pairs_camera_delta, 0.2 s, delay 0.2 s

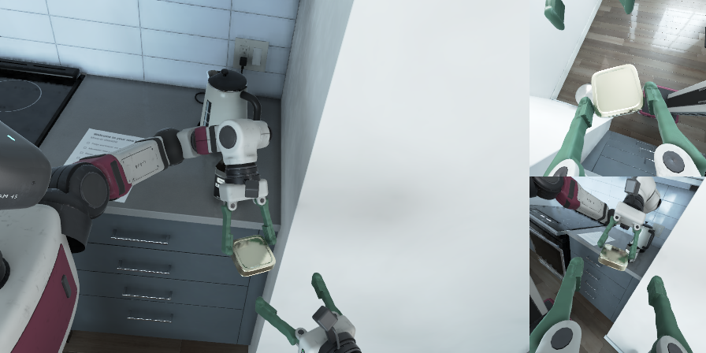R 44 203 719, -49 -49 72, 87 -25 43, 100. L -31 130 822, 10 99 9, -87 13 -48, 80. Camera 1807, 13 -71 -69

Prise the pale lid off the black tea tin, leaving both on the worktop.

R: position x=+1 y=+0 z=-2 rotation rx=-0.1 ry=+0.0 rz=-0.1 | L: position x=-51 y=-27 z=+86 rotation rx=-7.2 ry=-3.2 rz=+6.1 grip=-9
